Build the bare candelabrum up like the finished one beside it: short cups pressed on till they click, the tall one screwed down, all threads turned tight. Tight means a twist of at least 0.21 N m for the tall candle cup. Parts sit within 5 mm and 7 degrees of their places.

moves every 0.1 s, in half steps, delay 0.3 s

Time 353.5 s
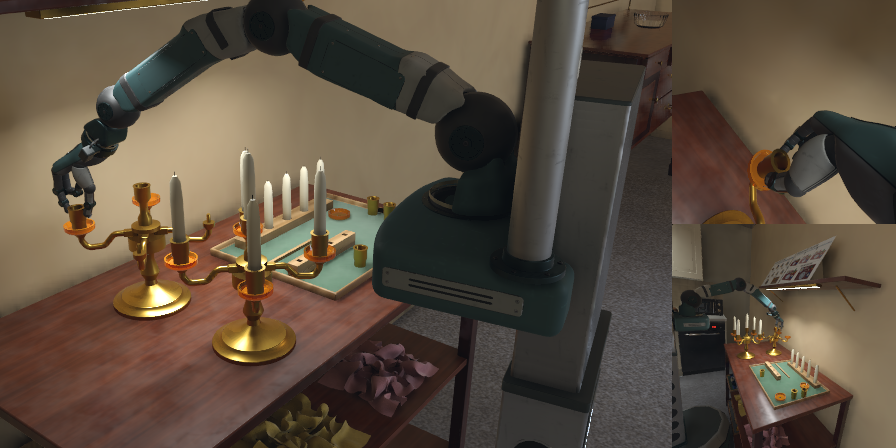C524 R379635567500600500409500541017t515525624i515570625m507543574e478542527

Rt501510497i501490497m500500497
Rt501511497i501489497m500500497
Rt501513497i502488497m500500497
R500498502m500500497
R499498504m500500497
Rt501513497i501488497m500500497
Rt501510498i501491498
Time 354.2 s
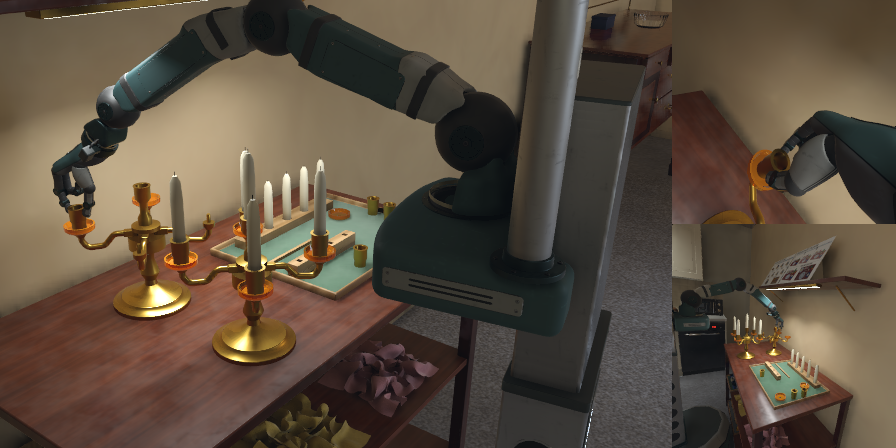C524 R379635567501600500409500541014t515527624i516568625m507544570e478542527

Rt500504499i500497499m500500501
Rt500499500i501501500
Rt500497500i500503500
Rt500496500i500505500
hold
Rt500497500i500501500m500500501
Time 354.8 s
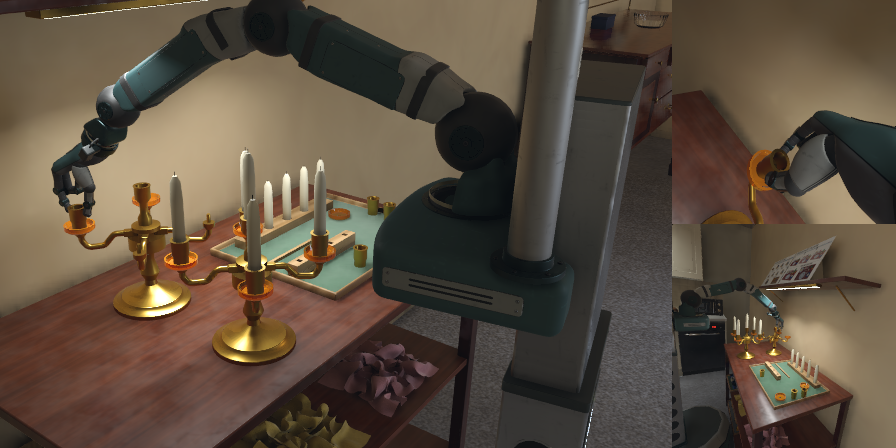C524 R379635568501600500409500541017t515525625i516569625m507543568e478542527

Ri500500501m500500503
Rm500500504
Rt500499500i500501500m499500504
hold
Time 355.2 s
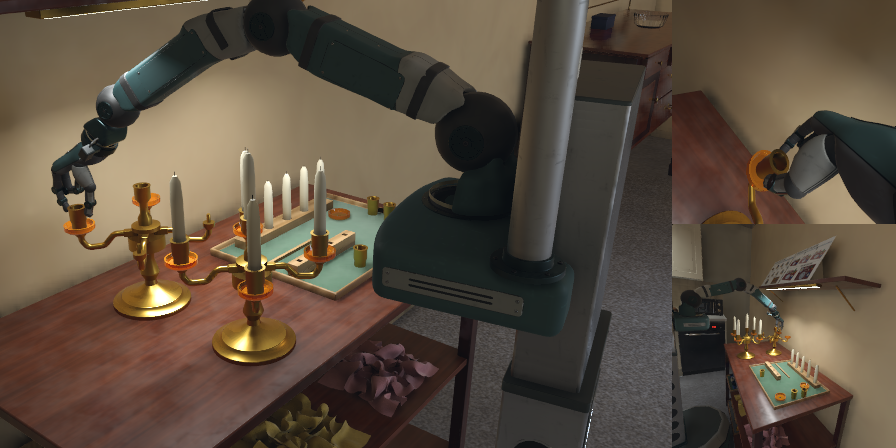C524 R379635568500600500409500541022t515521625i515573625m507543570e478542527

hold
hold
R500482500
R500462502
R505446505500502502500
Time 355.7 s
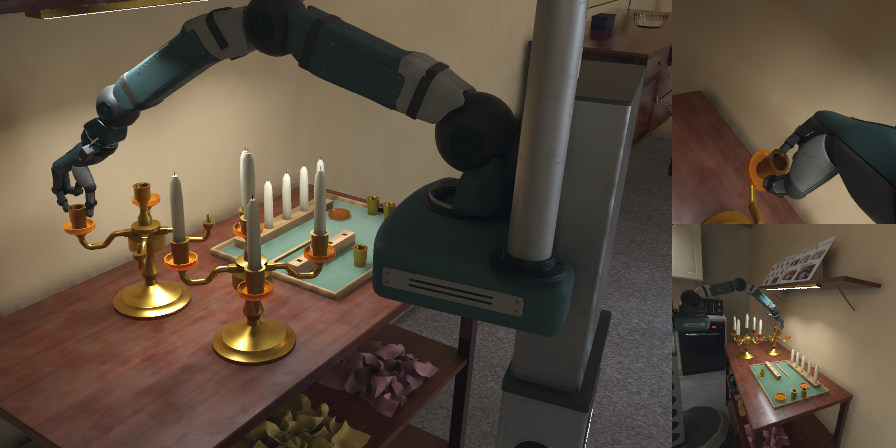C524 R379635568500600500409500541023t515520625i515573625m506543574e478542527

R513444514t500498500i500502500
R534444538500508500500
R561450567500514498500
R585466585500518500500
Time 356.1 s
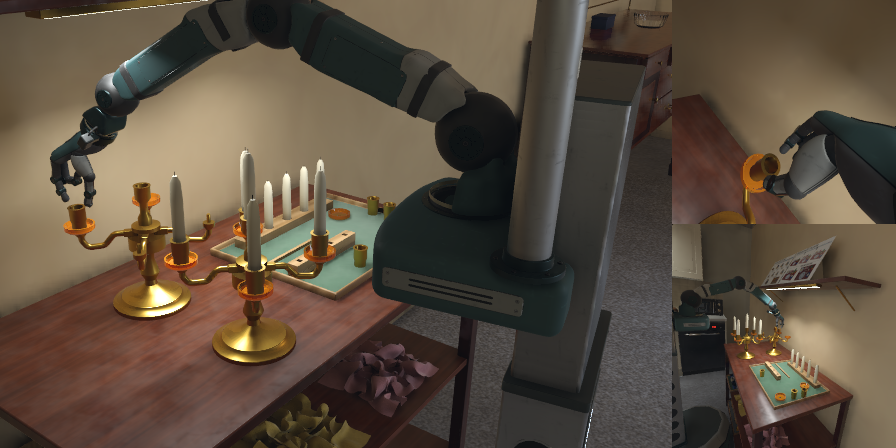C524 R380627569499600500409499541024t515520625i515574625m506543574e481536527

R598486590500520500500
R608504588500520500500
R611514581500520498500
R616520576500520498500
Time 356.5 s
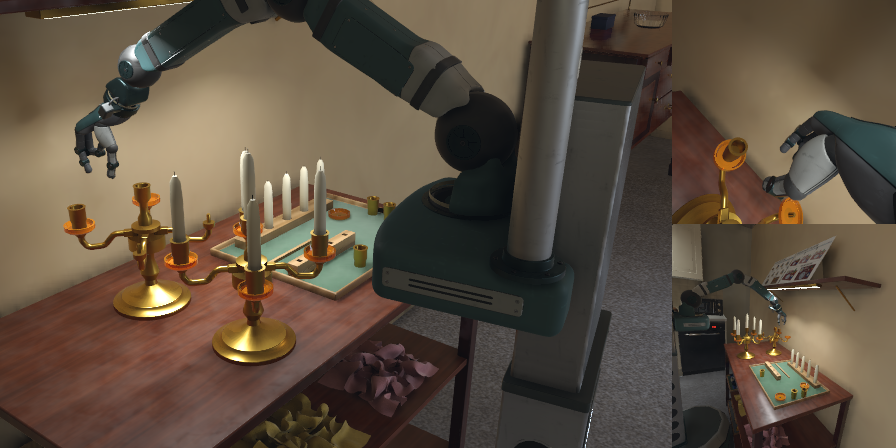C524 R394618582499600500414499551026t515518624i515576625m506543574e491526531

R619524572500522500500
R621530565500522500500
R625534560500522498500
R625536554500522498500
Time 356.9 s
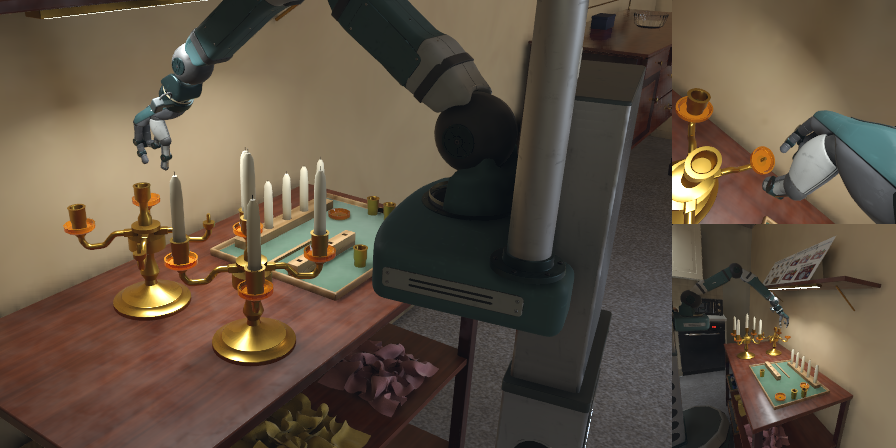C524 R417622599500600500423500563026t515518624i515576625m506543574e501520537

R626540548500522500500
R629542541502522500500
R630544535500522498500
R630548528500522498500
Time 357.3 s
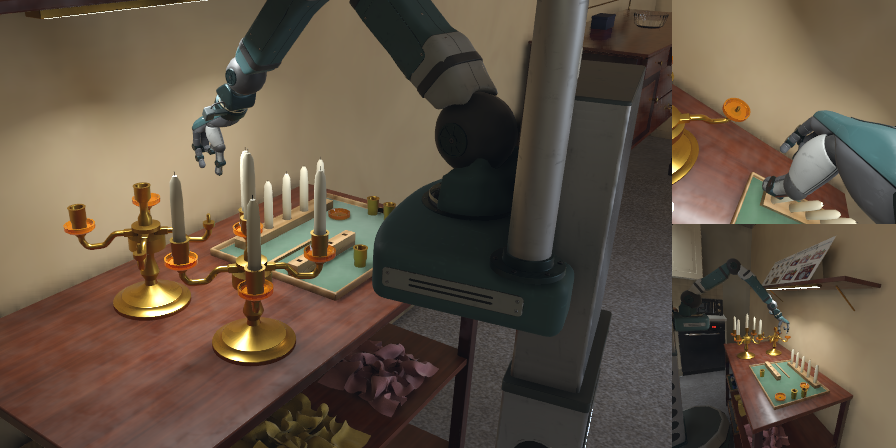C524 R443629610500600500434500575026t515518624i515576625m506543574e510517542

R631550522500522498500
R632552516500522500500
R631554510500524500500
R629558504500524500500
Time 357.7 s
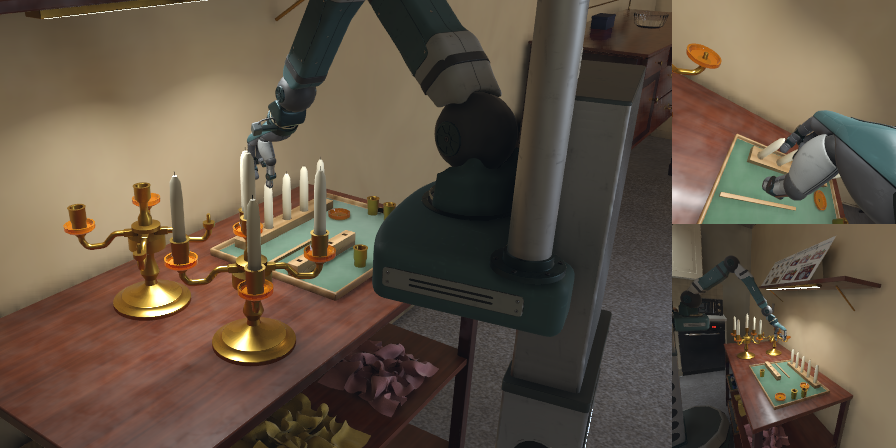C524 R470639616500600500447500585026t515518624i515576625m506543574e518517548

R626560499500522500500
R619564492500522498500
R608564488500520500500
R580560490500514500500
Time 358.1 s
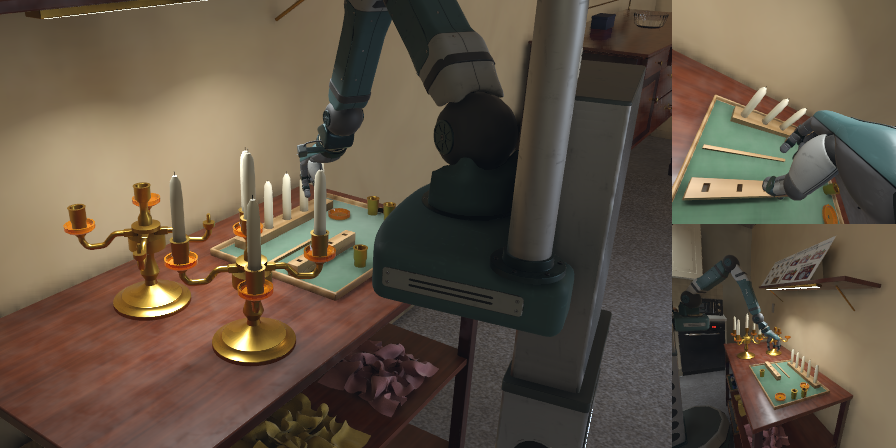C524 R493649617499600500461500592026t515518624i515576625m506543574e525519554

R549548492500508500500
R524528497500504500500
hold
hold
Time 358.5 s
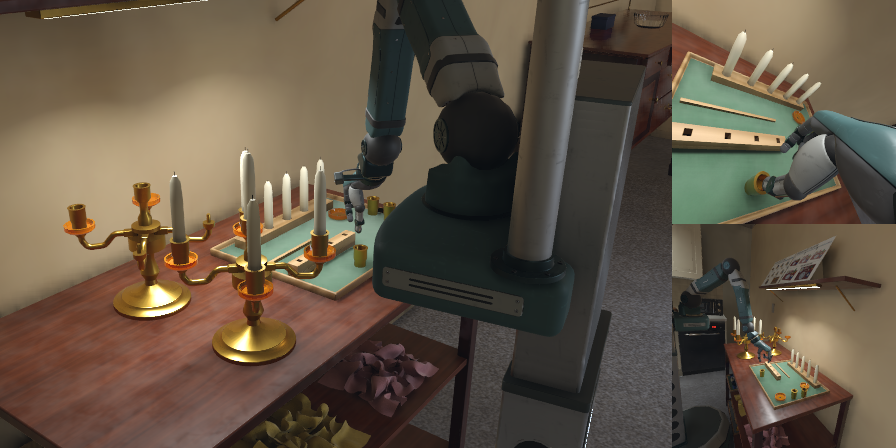C524 R516664614500600500475500597026t515518624i515576625m506543574e533527563

hold
R500518500
R500534500
R500542500
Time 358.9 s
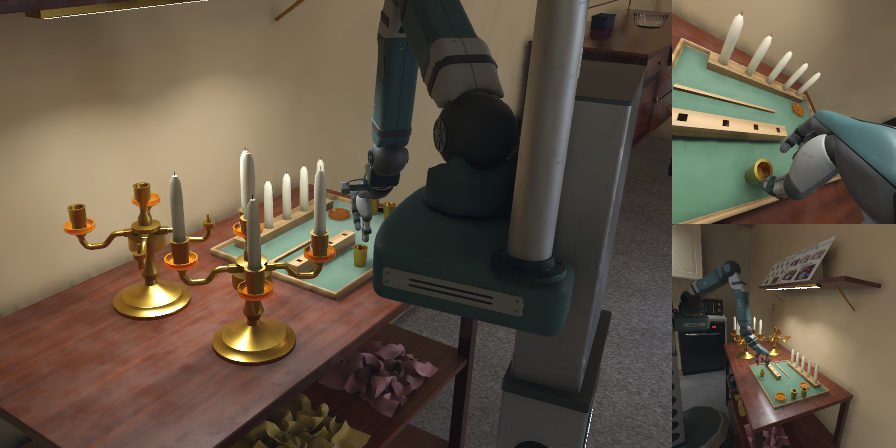C524 R518666614500600500476500597026t515518624i515576625m506543574e534528564

R500540500500498498500
R500534500
R500526500500500500500
R500516500
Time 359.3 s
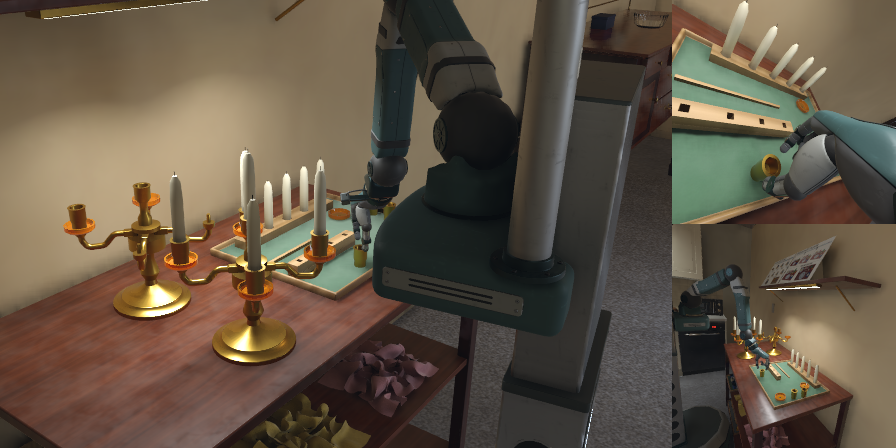C524 R518674614500600500476500597026t515518624i515576625m506543574e533535568

hold
hold
Rt500506500i499496500
hold
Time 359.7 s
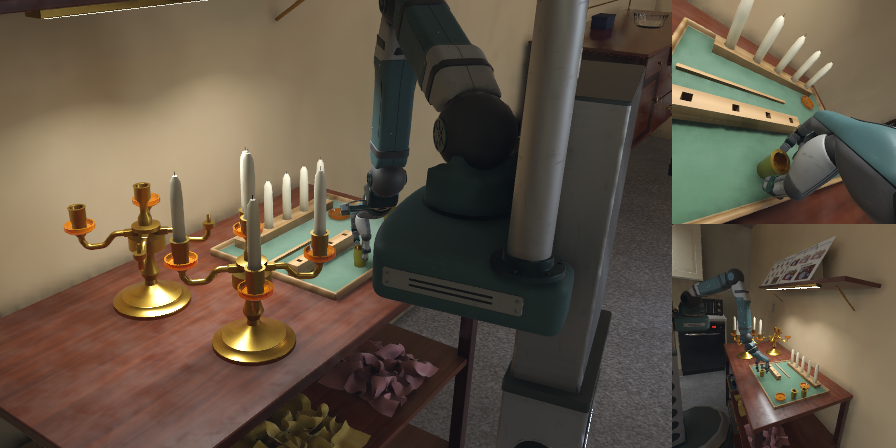C524 R518677614500600500476500597026t515518624i515576625m506543574e532538570

Rt500506500i500496500
Rt500505500i500495500
Rt500504500i500495500
Rt500499500i500495500
Rt500501500i500499500
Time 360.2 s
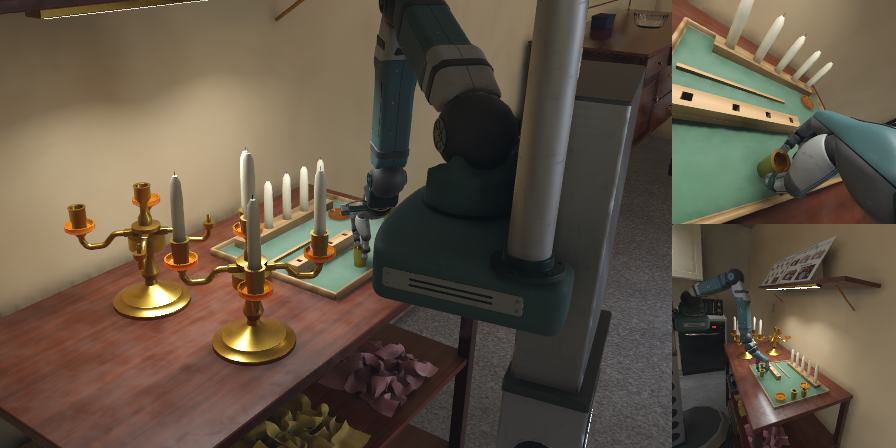C524 R518677614500600500476500597019t515524625i515572625m506543574e532538570

Rt501507499i501495499m500500499
R500500500t501513497i501490498m500500497
Rt501514496i501488497
Rm500500497
Rt501513497i502486497m500500497
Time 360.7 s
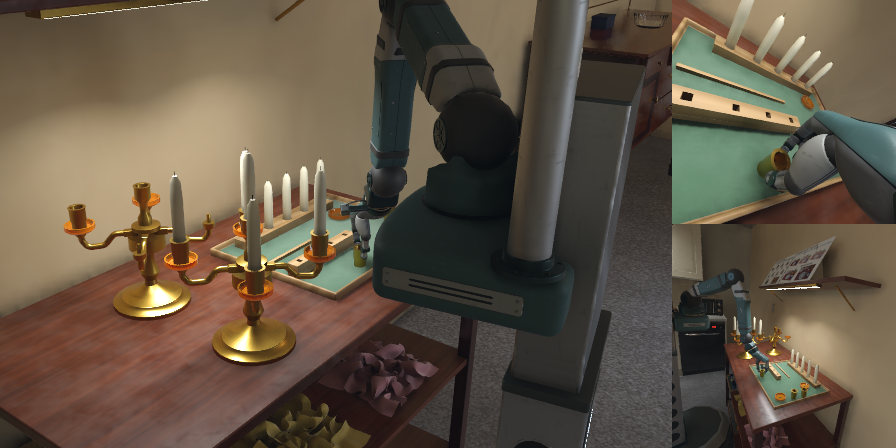C524 R518677614500600500476500597015t515526625i515569625m506543573e532538570

Rm500500497
Rm500500497
hold
R500496500t501514496m500500497
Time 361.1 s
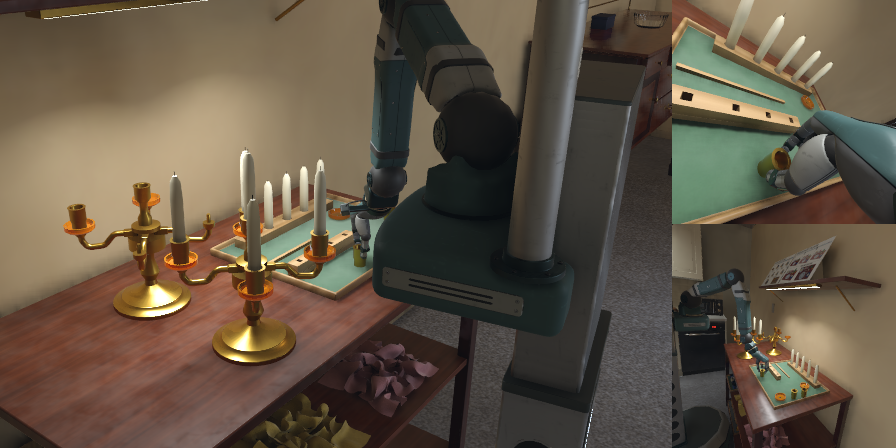C524 R518677614500600500476500597013t515527624i515568626m506543568e532538570

R498480500
R490460502500498500500m500500497
R467440509500494500500
R440428514500488500500m500501498
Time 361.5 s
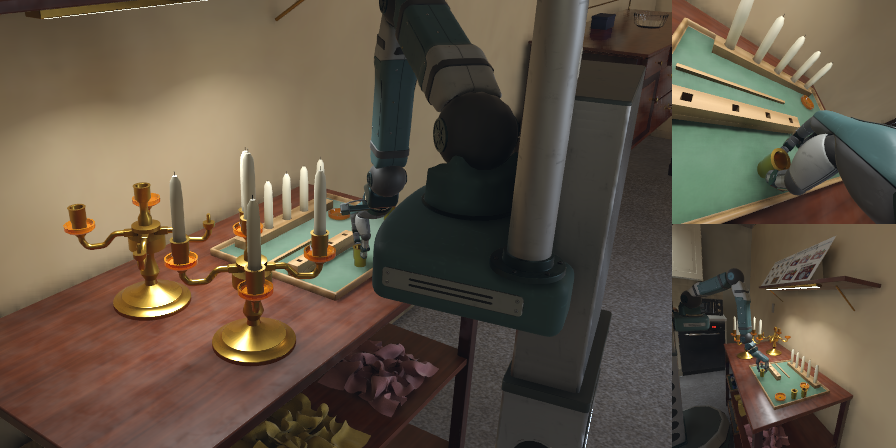C524 R517676614500600500476500597013t515528624i515568626m506543565e532537569

R412424518500482500500
R393426516500480500500
R384430513500478500500
R379434508500478500500
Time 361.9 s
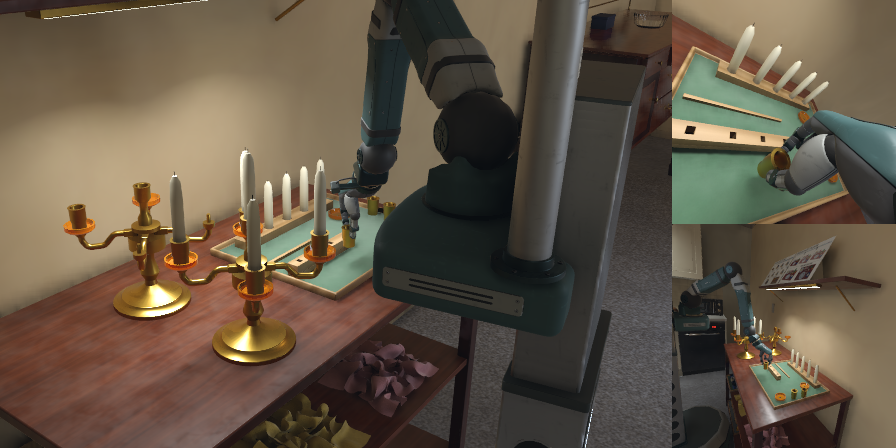C524 R509664616500600500470500595013t515528624i515568626m506544563e530529564

R376440503500478500500
R375442499500480502500
R373444495500480502500
R373448489500480500500
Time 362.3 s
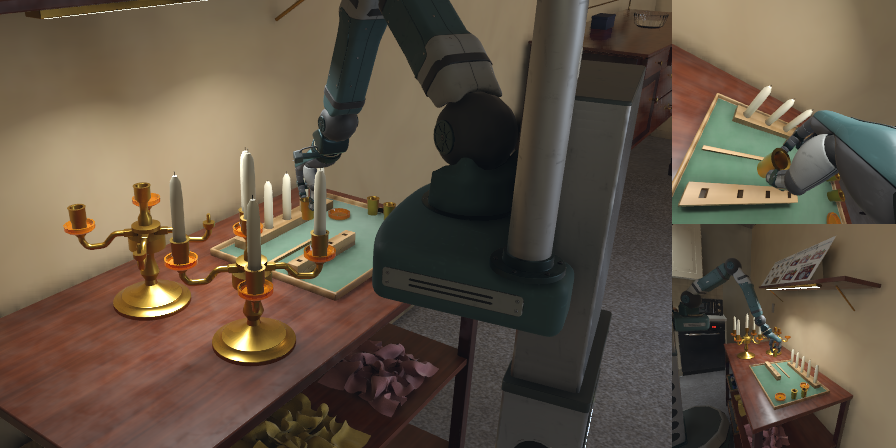C524 R482648619501600500453501588014t515528624i515568626m506544563e520521554

R372450483500480500500
R373452479500480500500
R370454475500480502500
R372458471500480502500
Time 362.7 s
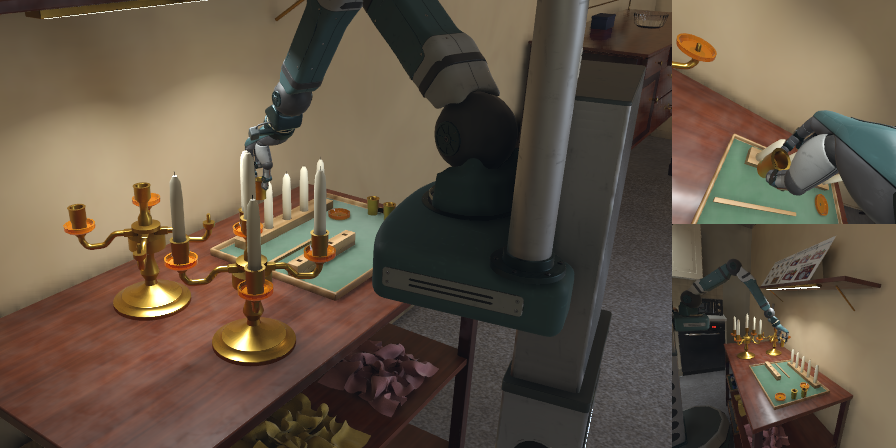C524 R458638619501600500442501581014t515528624i515568626m506544563e513520549

R372464465500482502500
R373470459500482502500
R379480455500482500500
R390492453500482500500
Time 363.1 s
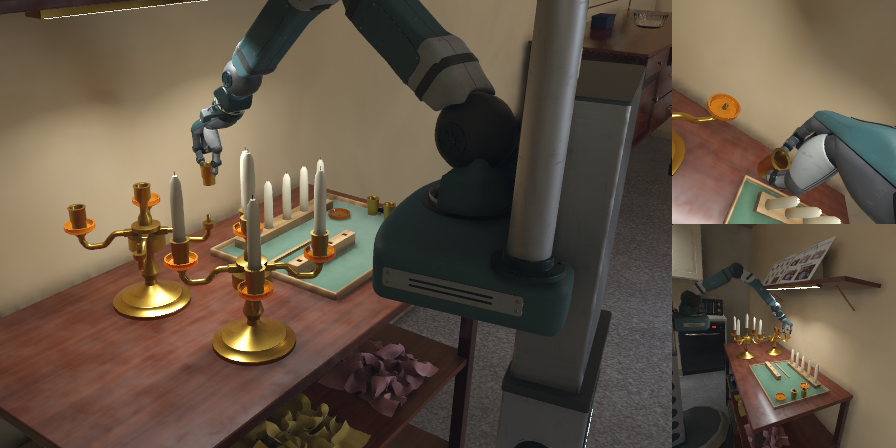C524 R431629614501600500430501572014t515528624i515568626m506544563e504523545

R419510462500488502500
R450522474500492502500
R479518488
hold
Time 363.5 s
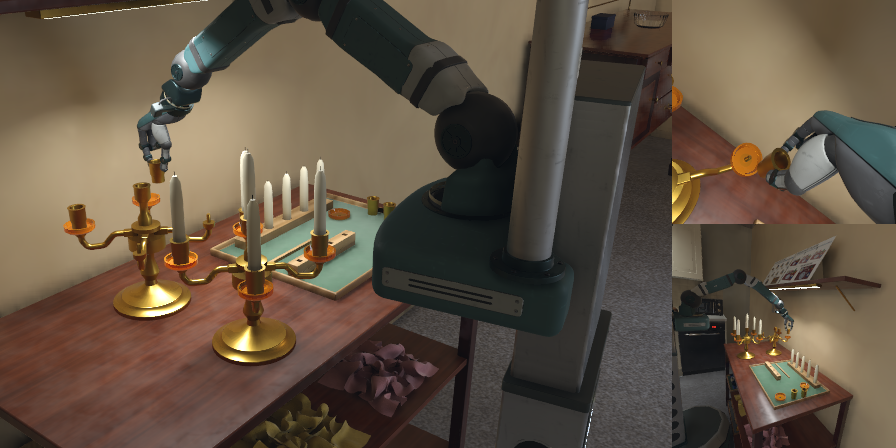C524 R407626605501600500422501562014t515528624i515568626m506544563e494531541

hold
hold
R500500500
R500504500500502502500
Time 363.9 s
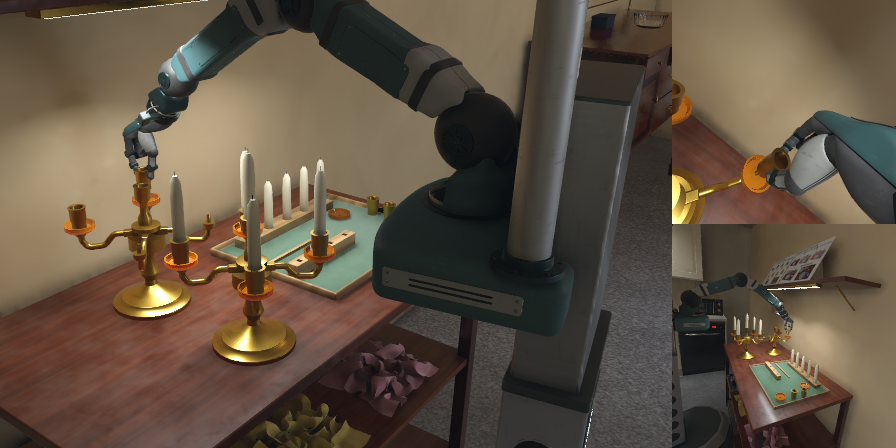C524 R403629603501600500420500560014t515528624i515568626m506544563e490536541

R502508500
R502510502501502504500
R502512502
R502512500500502502500
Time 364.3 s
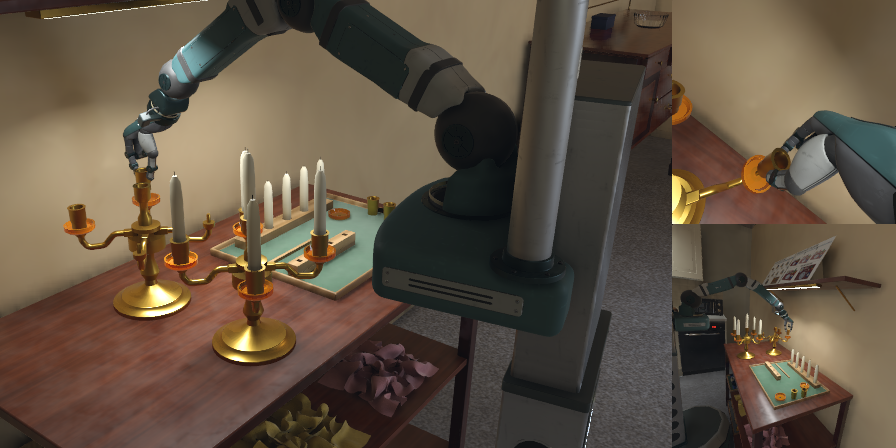C524 R403629603500600500421500561014t515528624i515568626m506544563e490536541

R502512500501502504500
R502510502
R502510502
R500510500
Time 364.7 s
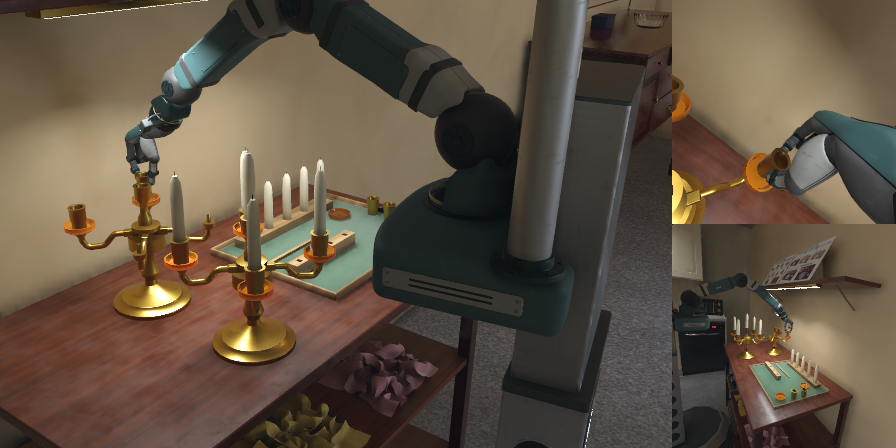C524 R403632603497600501422497562014t515528624i515568626m506544563e490536541

R500512500t502513497i502486496m500501500
R500510500
R500506500
hold
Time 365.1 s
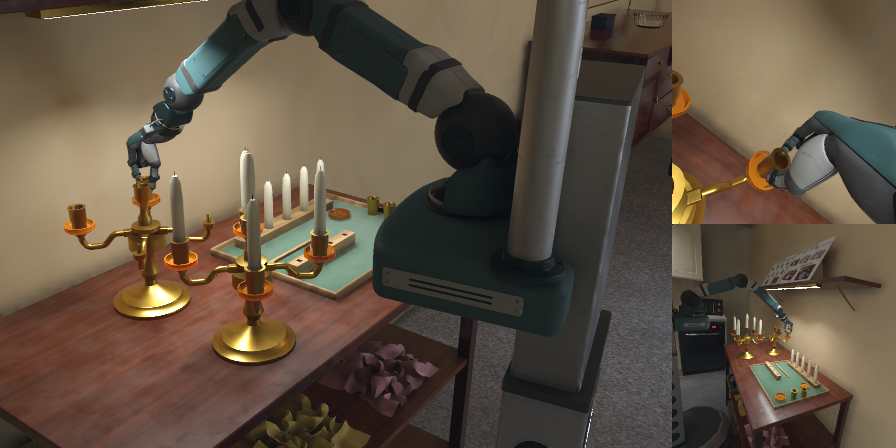C524 R403635603497600501422497562014t515528624i516568626m506545563e490537542

hold
Rt502518495i502482495m500500501
R500502500t504534487i505467486m500499502
R502508498t507548474i509454473
R502512498t507548473i510453472m501500500
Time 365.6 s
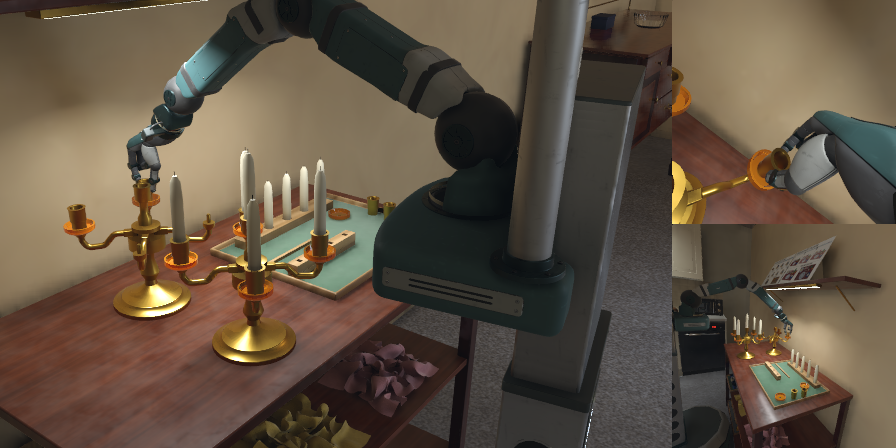C524 R403636603497600501422497562014t515527624i516568625m506545563e489538542

R502516498t507548472i510452471
R504520497t507546473i511451470
R504524497t506544475m500500499
R502526498
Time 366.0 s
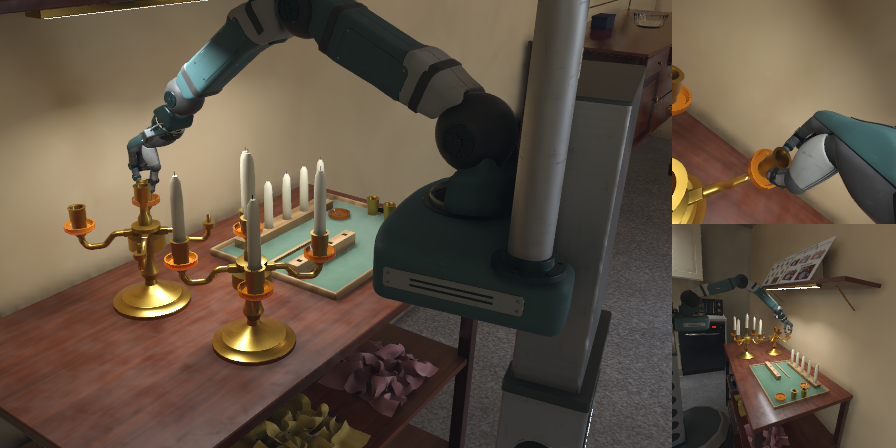C524 R404636603496600501422496562011t516531624i514569625m507545564e489538542

R502528498t505541477i511447469
R502530498t506543474i511448472
R504534497
R504534497
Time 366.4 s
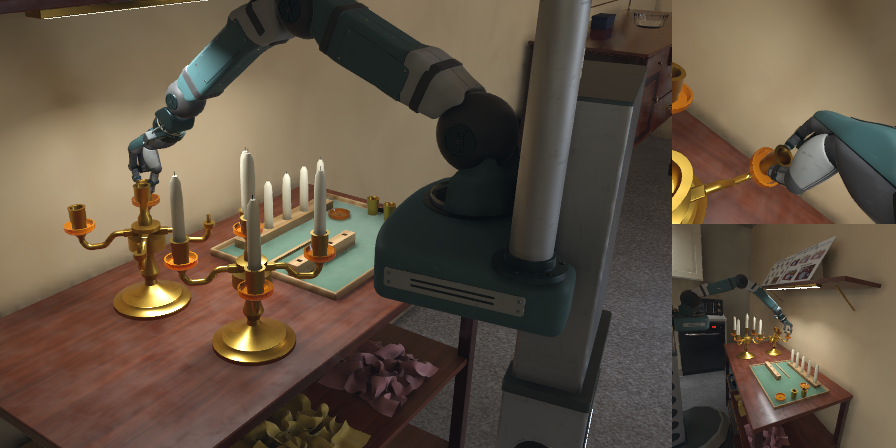C524 R404637603496600502422496562010t516534623i514572625m507545563e489538542

hold
hold
R500520500
R500512500
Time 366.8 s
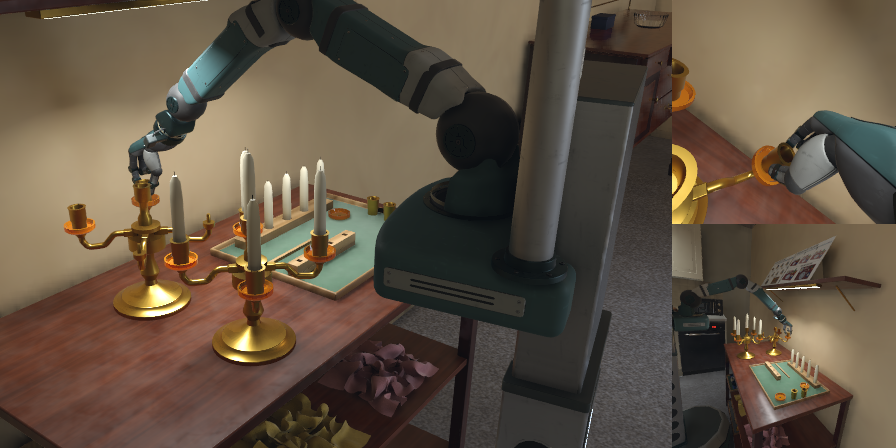C524 R404638603495600502422495562009t517535622i514574625m507545563e489539542

R498506502
R498500502
R498496502
R496492503
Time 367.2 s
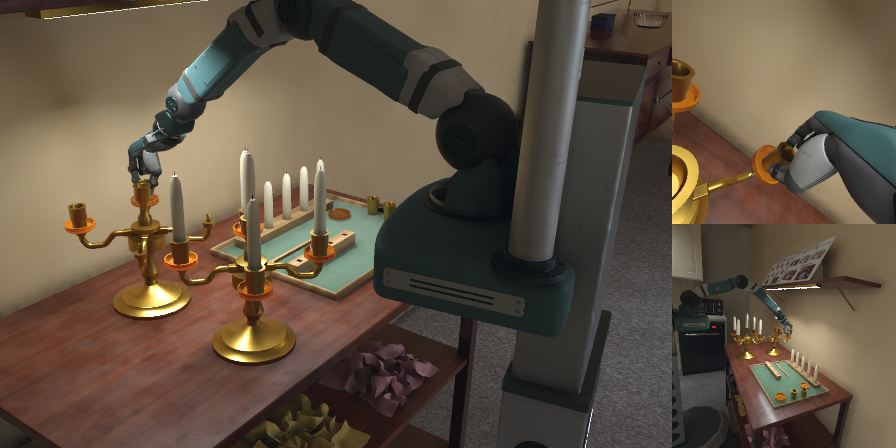C524 R404638603496600501422496562009t517536622i514574625m507545563e489539542

hold
hold
hold
R500498502
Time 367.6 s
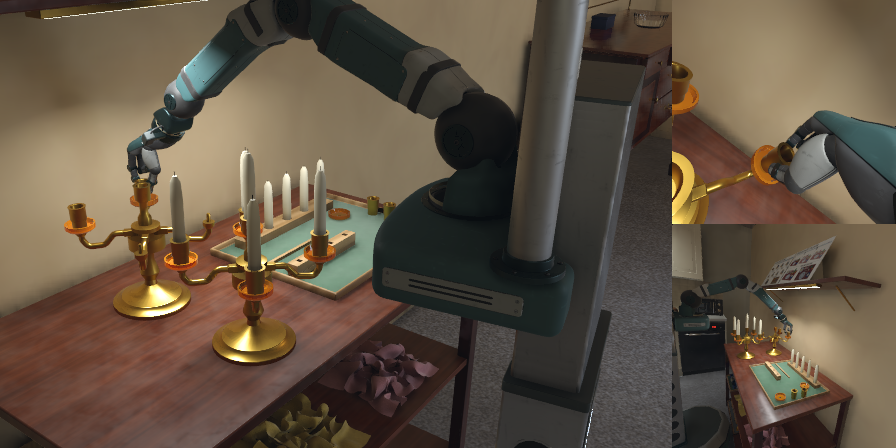C524 R403637603497600501422497562009t518536622i514574625m507545563e489538542

Rt503532484i508457483
Rt500512496i502484497
Rt500499500i500501500
Rt500499499i500505500
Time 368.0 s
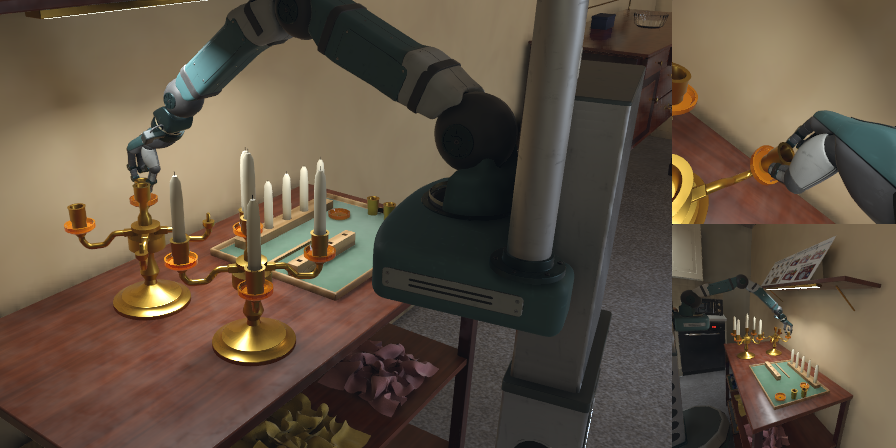C524 R403637603497600501422497562009t518536622i514574625m507545563e489538542

Rt500497499i500506500
Rt499486501i501506500m500499505
Rt498485502i501503500m500499506
Rt498490502i501498501m500500506
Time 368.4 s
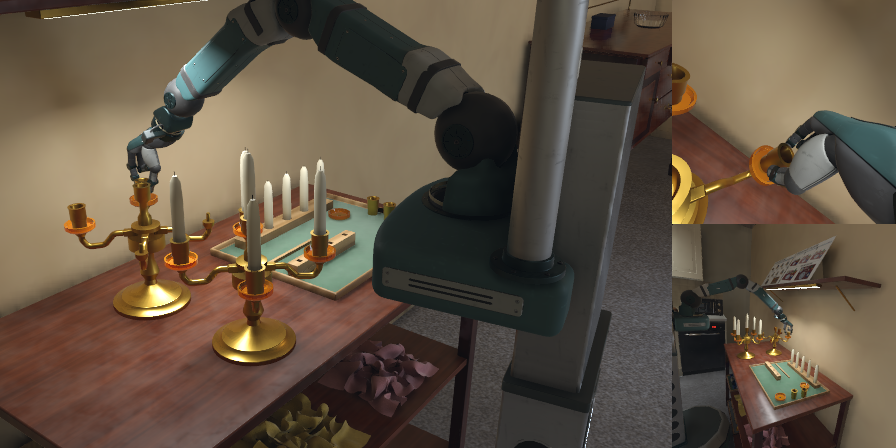C524 R403637603497600501422497562014t518532622i514578625m507545563e489538542

Ri501494500m499500506
Ri500495500m499500505
hold
Rm500500502
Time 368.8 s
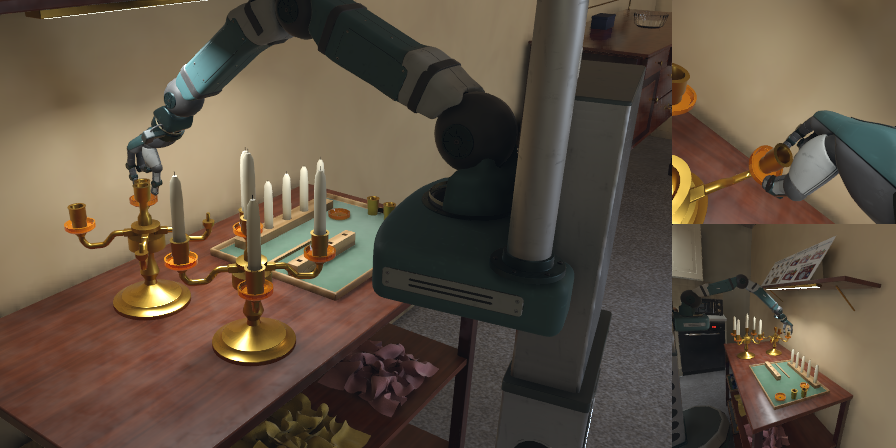C524 R403637603497600501422497562028t516519624i515578626m507544570e489538542

hold
R498500500
R492496502499498496500
R486492503499496494500
R488494502
R496496501500498498500
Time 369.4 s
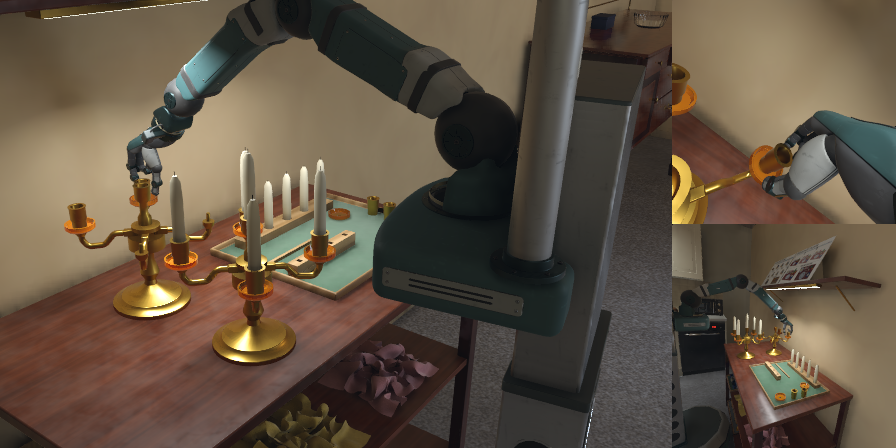C524 R403637603497600501422497562026t515519624i515576625m506544574e489539542

hold
Rt500505500i500495500
hold
Rt500505500i500495500
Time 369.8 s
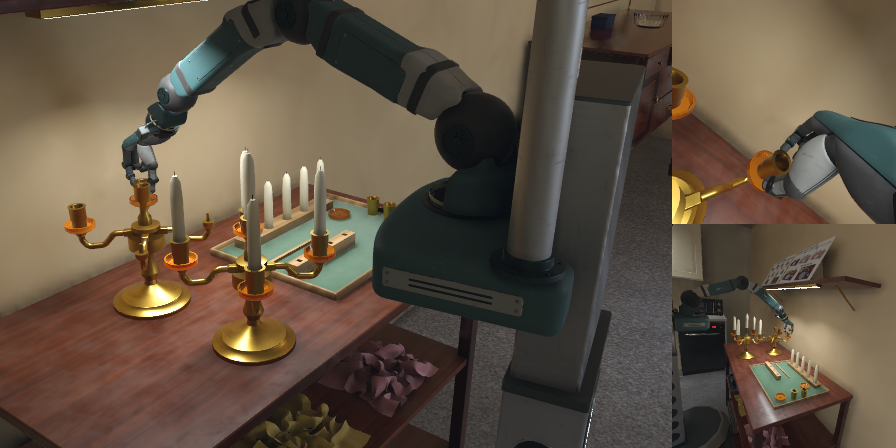C524 R401635604500600500421500561026t515519624i515576625m506544574e488540542

Rt500504500i500495500
Rt500504500i500495500
Rt500504500i500495500
Rt500501500i500499500
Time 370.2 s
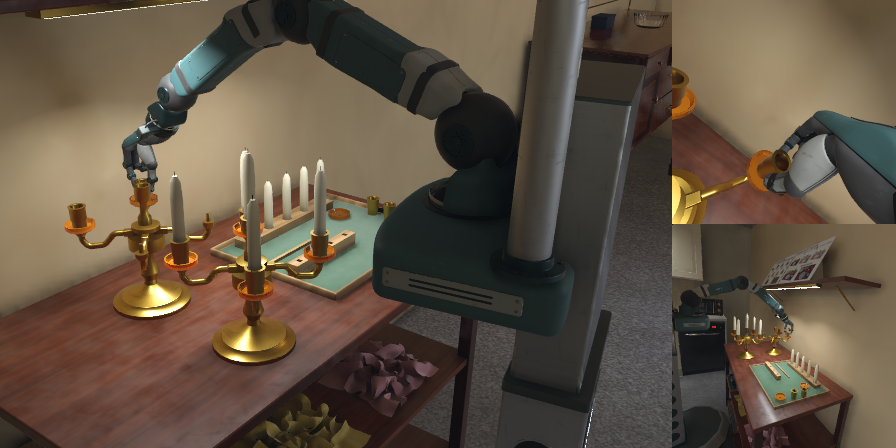C524 R401635603500600500420500561020t515523625i515571625m506544574e488540542

Rt501519494i503481494m500500499
Rt504537484i506464483m500500497
Rt506548473i509454472
R500500500t506547474m500500497
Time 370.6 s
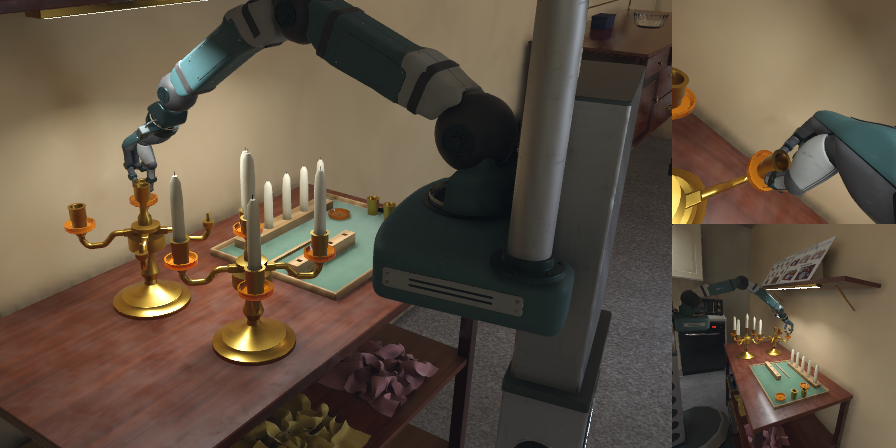C524 R402635603500600500420500561016t516525625i515568626m506544574e488540542

R500506498t506547474i508454472m500500497
R502512498i509452471m500500497
R502518498m500500497
R502522500
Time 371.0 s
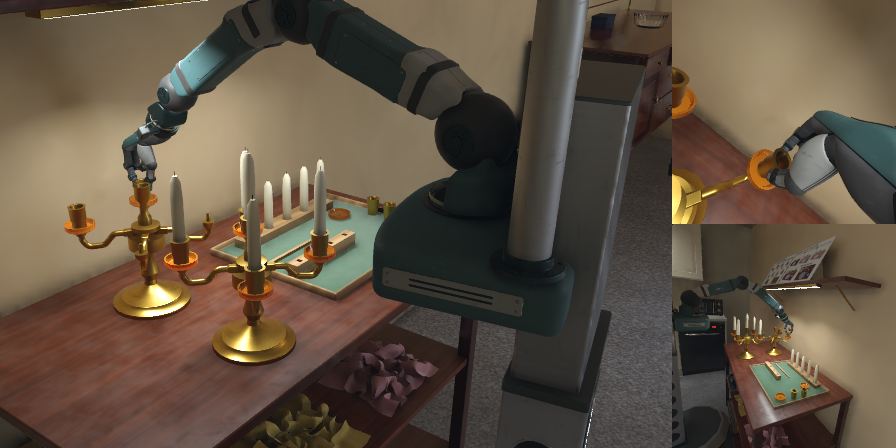C524 R402636603500600500420500561011t515529624i516568625m506544570e488540542

R502528498t507544475m500500497
R502532498
R504534497t507544474i509452472m500500497
R504538497
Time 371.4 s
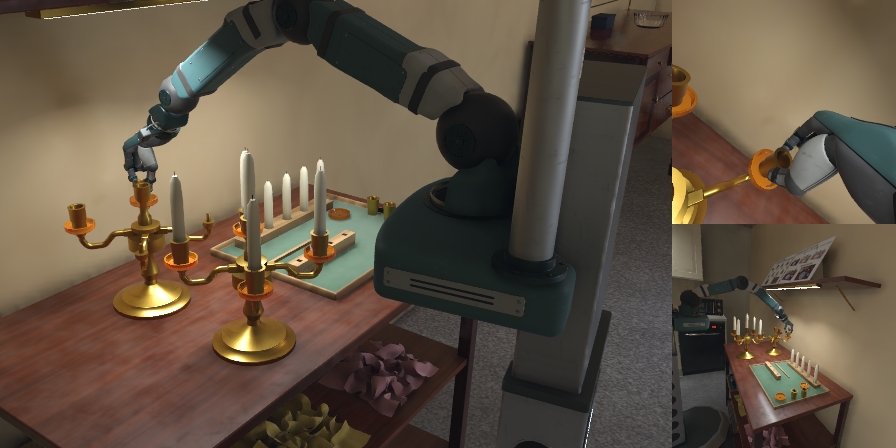C524 R402636603499600501421498561011t515531623i515569625m506544567e488541542

R502538498
R502536498m500501499
hold
hold
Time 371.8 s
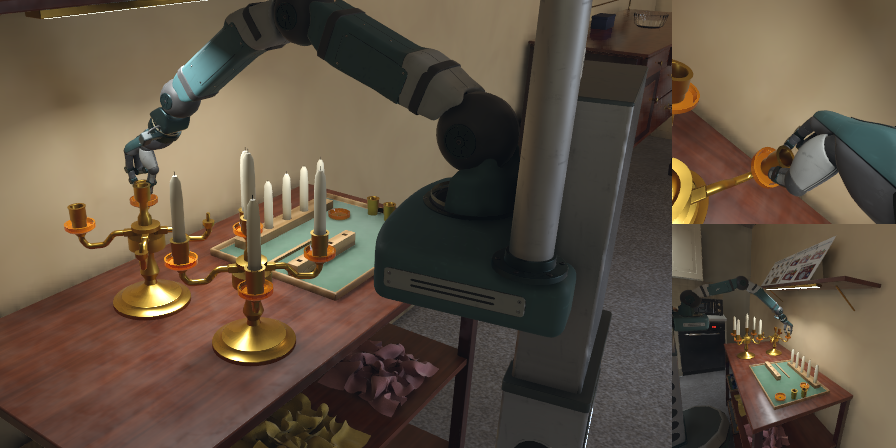C524 R402638603499600501420498561010t515532622i515571624m506544564e488541542

R500522500
R498514502
R496506503
R496498503
R495494503
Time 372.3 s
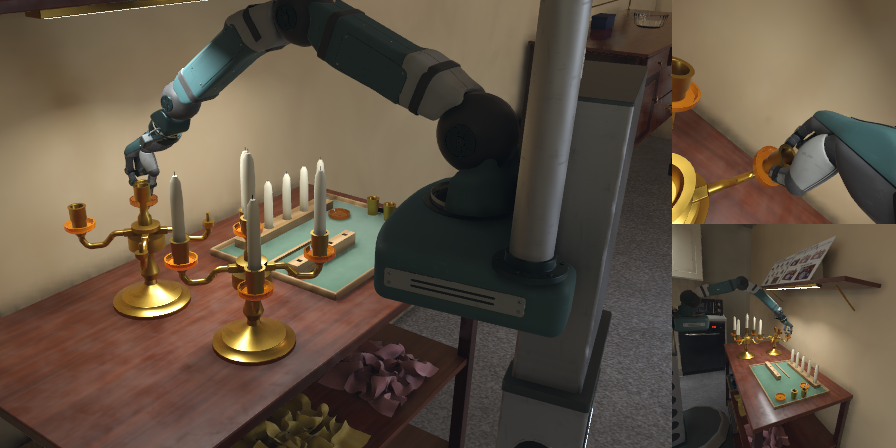C524 R402638603499600501420498561010t515533622i515571624m506545563e488541542

R495490505
R497488505
R497490505
hold
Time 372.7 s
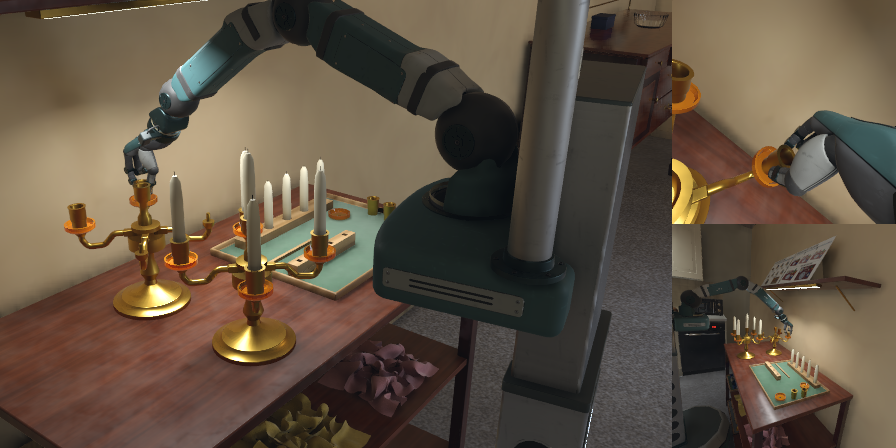C524 R402638603500600500420500561011t515532623i515571624m506545563e488541542

hold
R501492506t505538480i508455478m500500499
R506492507500502500500t504532485i506460484
R510492508t503525490i505467489
R509494506500502500500t502522492i504473492
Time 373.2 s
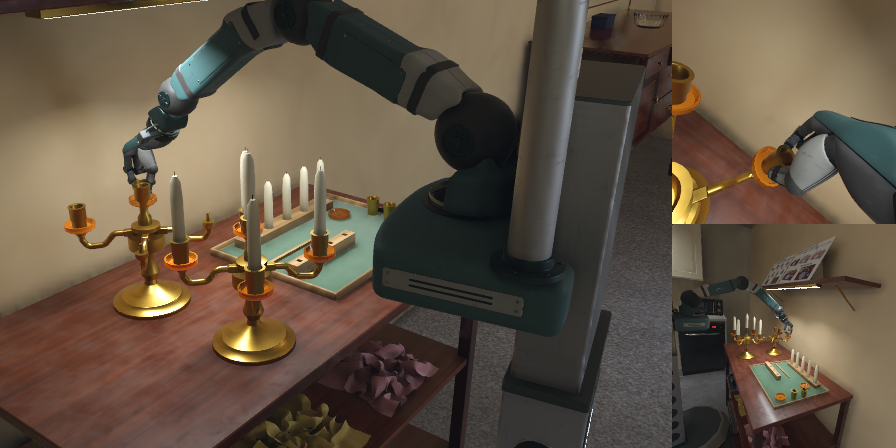C524 R402637602500600500420500560011t515532623i515571624m506545563e488540542

Rt501521493i504478493
R502496502t500516495i503484496
Rt499506499i500495499
Rt500499500i499501500
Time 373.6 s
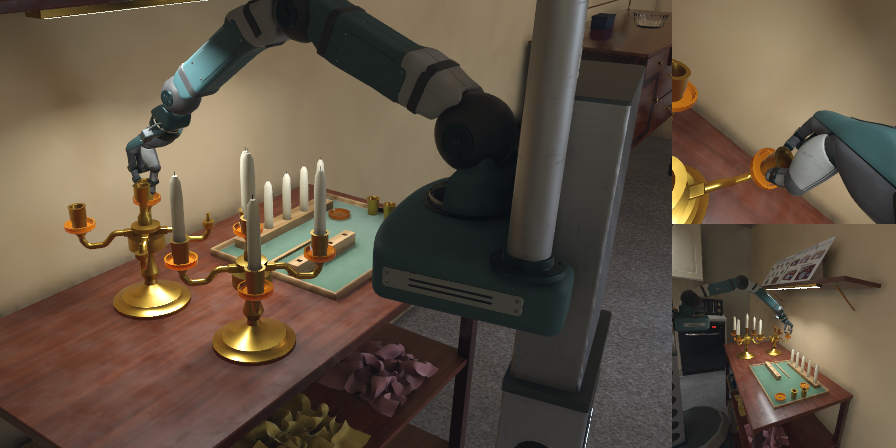C524 R404637604500600500421500561013t517528624i515568625m506545562e489539542

Rt500498500i500503500
Rt500497499i500505500
Rt499491500i500508500m500499505
Rt498493500i500504500m500500507
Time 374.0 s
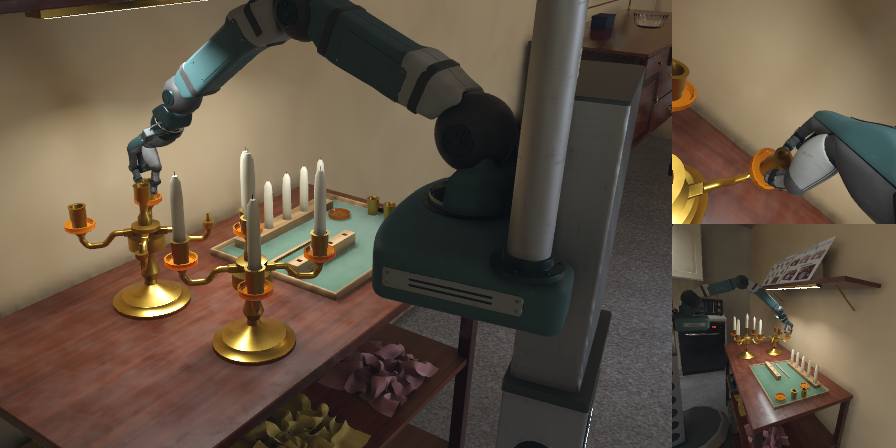C524 R404637604500600500421500561016t517526624i514569625m506545562e489539542

Rt499496500i501500500m500501507
Rt499500500m500500506
Rm500499505
Rm500499504
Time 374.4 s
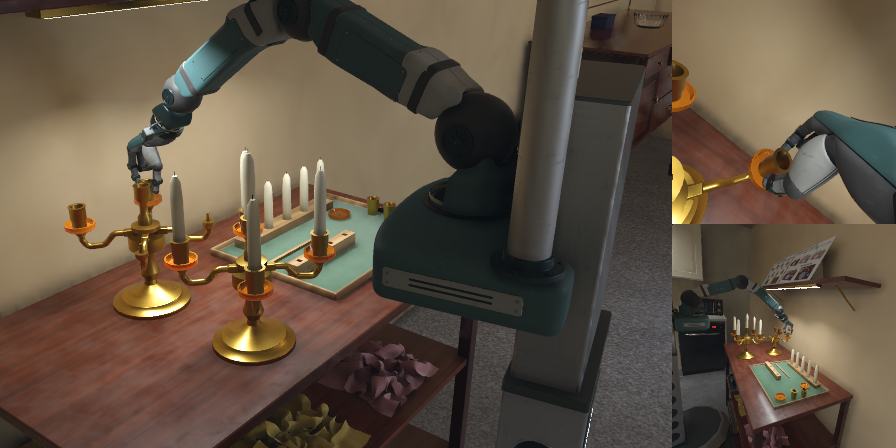C524 R404636604500600500421500561026t516519624i515576625m506544568e489539542

hold
hold
R500482500
R500464500
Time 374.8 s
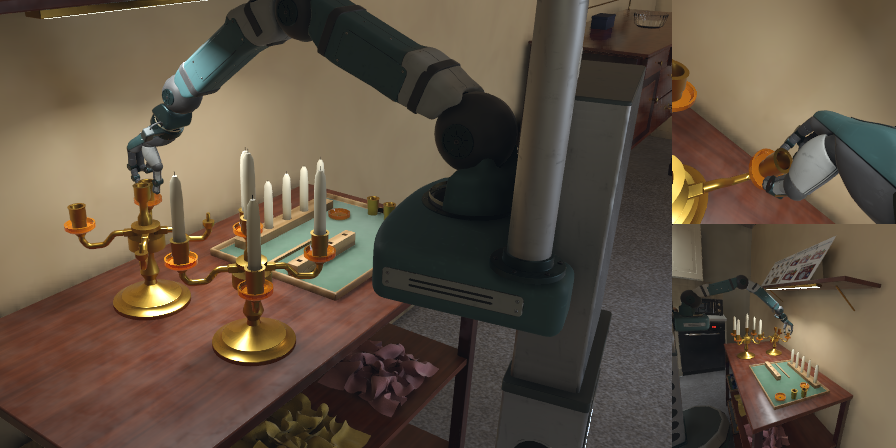C524 R404636604500600500421500561025t515519624i516574625m506544574e489539542

R504454497
R511450492502498500500
R528440476506494501500
R549428459510488500500
